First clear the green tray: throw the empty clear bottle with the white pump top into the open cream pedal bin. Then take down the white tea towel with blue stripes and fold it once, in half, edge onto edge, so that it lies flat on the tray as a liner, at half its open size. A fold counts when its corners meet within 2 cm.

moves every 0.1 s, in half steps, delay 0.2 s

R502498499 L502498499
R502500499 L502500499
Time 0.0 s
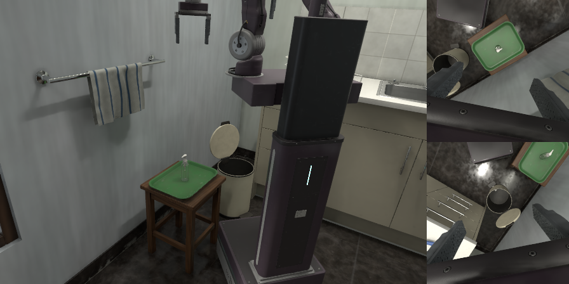C524 R556507628500600500403500474110e594471589 L481534569500600500403500474110e533456533

R502506499e502506499 L502506499e500506500
R504514498e502514499 L504512500e502516499
R504520498e500522500 L504520500e502524499
R504526500e500530500 L502526499e500528500
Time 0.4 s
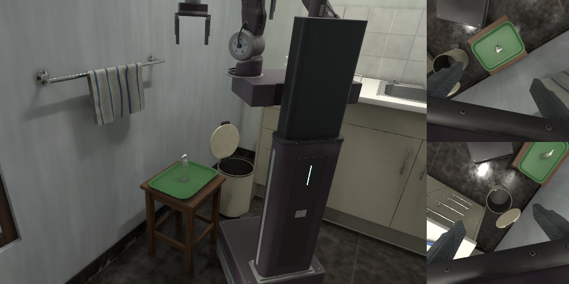C524 R556508628500600500403500474110e594472589 L481535569500600500403500474110e533456534

R503534501e500536500 L502532499e500536500
R502540499e502540499 L502538499e500540500
R502546499e504538495 L502544499e500542500
R504550498e507534492 L502550499e498542501
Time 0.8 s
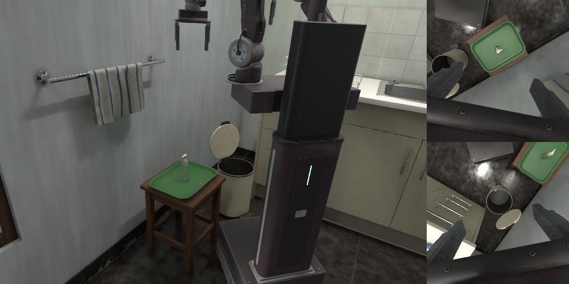C524 R556515628500600500403500474110e594478589 L481542569500600500403500474110e533463533

R504548498e506536494 L502548499e500542500
R502542499e503540496 L502544499e500542500
R502540499e500540500 L503540501e500542500
R502540499e500542500 L503538501e502542499
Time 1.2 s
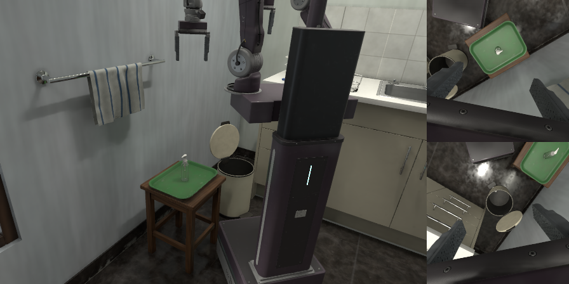C524 R556526628500600500403500474110e595486587 L481552569500600500403500474110e533472534

R502540499e500542500 L502538499e502542499
R502542499e502540499 L502540499e500542500
R502540499e500542500 L502540499e500542500
R504540498e500542500 L504540498e502542499
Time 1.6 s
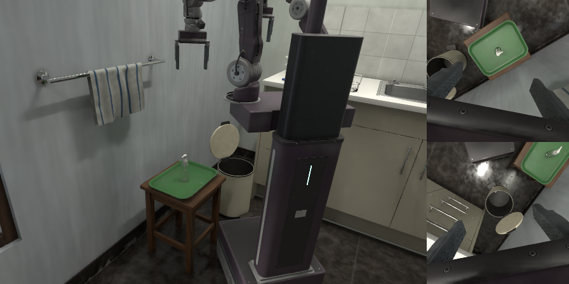C524 R556535628500600500403500474110e595495587 L481561569500600500403500474110e533481534

R504538500e500544500 L504538498e502542499
R503540501e500542500 L502540499e500542500
R502540499e500540500 L502540499e500542500
R502540499e500540500 L502540499e500542500
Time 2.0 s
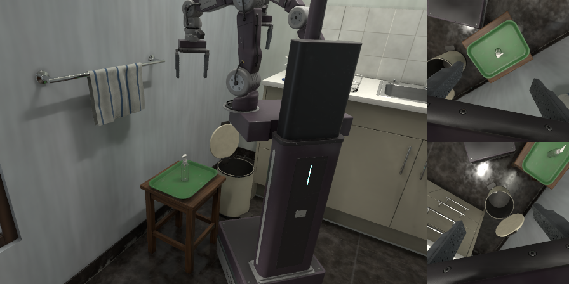C524 R556544628500600500403500474110e595504587 L481570569500600500403500474110e533490534

R502538499e500542500 L502538499e500542500
R502538499e498542501 L503538501e500542500
R502538499e500542500 L503538501e500542500
R502542499e502540499 L502540499e500542500
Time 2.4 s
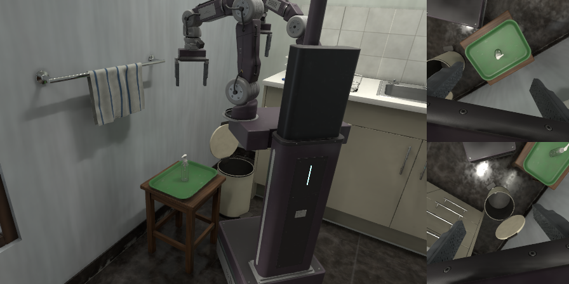C524 R556553628500600500403500474110e595515588 L481580569500600500403500474110e533501534

R502542499e502540499 L502540499e500542500
R502540499e500542500 L502538499e500542500
R502538499e498542501 L502538499e500542500
R503540501e502540499 L502540499e500542500
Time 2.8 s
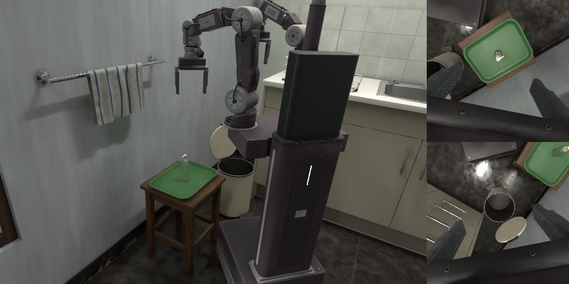C524 R556563628500600500403500474110e595524587 L481589569500600500403500474110e533510534

R503540501e502540499 L502540499e500540500
R504538498e500540500 L502536499e500540500
R504538498e500542500 L502538499e500542500
R502540499e500542500 L502540499e500542500
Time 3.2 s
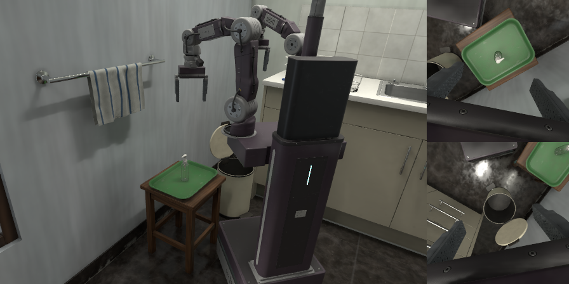C524 R556571628500600500403500474110e595532587 L481598569500600500403500474110e533518534

R502540499e500542500 L503540501e500542500
R502542499e502540499 L503542501e500542500
R502540499e500542500 L502540499e500542500
R502540499e498542501 L502538499e500542500
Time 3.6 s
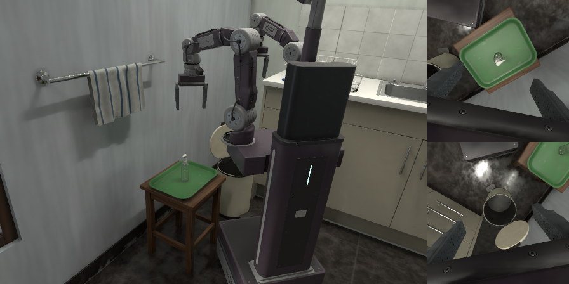C524 R556579628500600500403500474110e595539587 L481606569500600500403500474110e533525534

R502540499e498542501 L502538499e500542500
R502540499e500542500 L502540499e500542500
R502540499e500542500 L502540499e500542500
R502540499e500542500 L502540499e500542500
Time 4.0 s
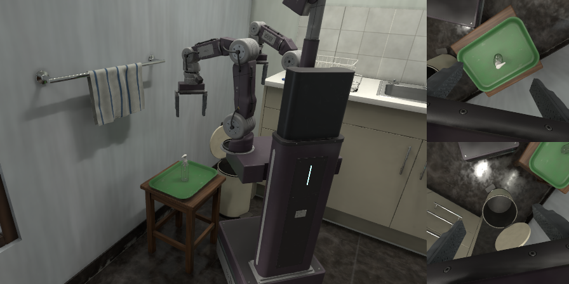C524 R556588628500600500403500474110e595548587 L481615569500600500403500474110e533534534

R503538501e499544503 L500538500e500542500
R503532501e494548506 L500532500e502542499
R502526499e493546508 L502524499e502538499
R502518499e496530505 L502518499e502526499
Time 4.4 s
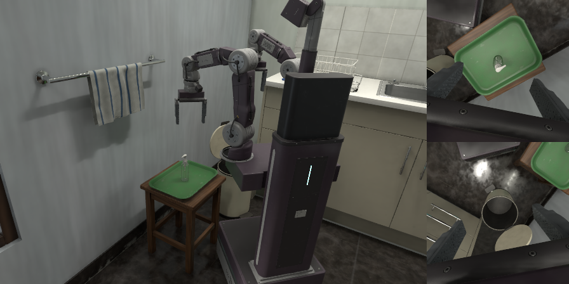C524 R556597628500600500403500474110e595557588 L481623569500600500403500474110e533543534

R502512499e498514501 L502510499e500514500
L502504499
hold
hold
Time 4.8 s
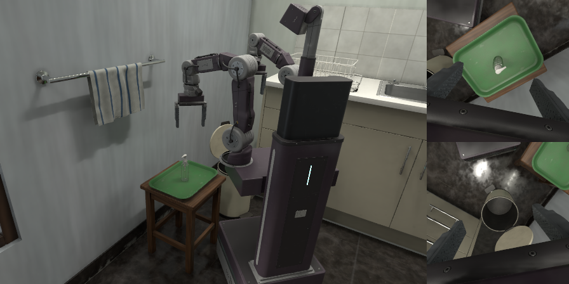C524 R556600628500600500403500474110e594564589 L481627569500600500403500474110e533549533

R505500502502496499460 L501506502500504500462
R513500502503494501460 L498512505500508500500
R522500507504488500460 L497524511500516500500
R530500509509482500460 L494534514500522500500
R538500512511476499460 L491542518500528500500
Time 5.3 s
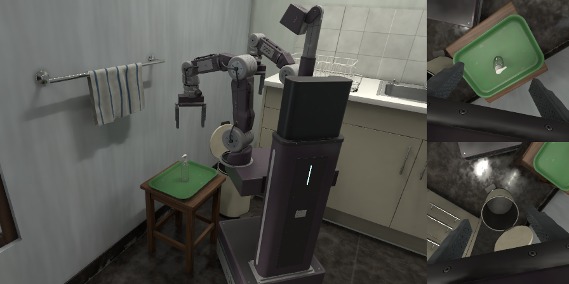C524 R558600628500600501404500471070e597562587 L481629570500600500402500478077e531549535

R543498513512474498477 L490546519501532502500
R544498515512474498500 L491548521501534502500
R545500512512472498500 L491550521501534502500
R543500513512472498500 L488550520503534501500
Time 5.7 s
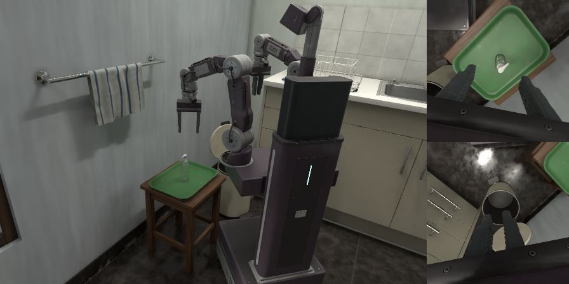C524 R564600631500600508410504456017e603557581 L479637574500600499400500496072e527549538

R543498513512472498500 L490548519502534499500
R544498515513472500500 L490548519500534500500
R544500515513472500500 L491546518501532502500
R546500514514472497500 L493544513501530502500
